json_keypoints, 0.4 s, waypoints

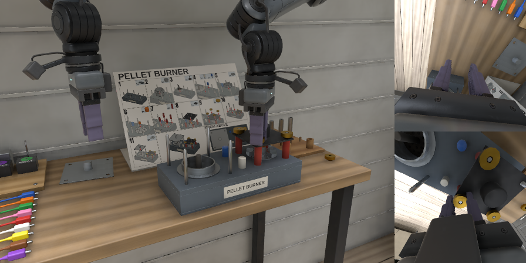R 207 -88 129, 0 0 -100, 66 -75 0, 27. L 258 278 187, 0 0 -100, 99 12 0, 36. Base. Camera -367 312 373, 88 -37 -31, -40 -92 -3
{"right": {"points": [206.7, -88.2, 249.3, 191.3, -70.4, 129.3, 222.3, -105.7, 129.3]}, "left": {"points": [258.1, 278.4, 307.3, 286.0, 281.5, 187.3, 230.3, 274.7, 187.3]}, "base": [0.0, 0.0, 0.000]}

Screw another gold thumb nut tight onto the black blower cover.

{"right": {"points": [207.2, -86.7, 249.4, 199.9, -69.7, 129.4, 214.7, -103.7, 129.4]}, "left": {"points": [257.9, 279.0, 307.3, 285.7, 282.2, 187.3, 230.1, 275.4, 187.3]}, "base": [-0.1, 0.1, 0.000]}
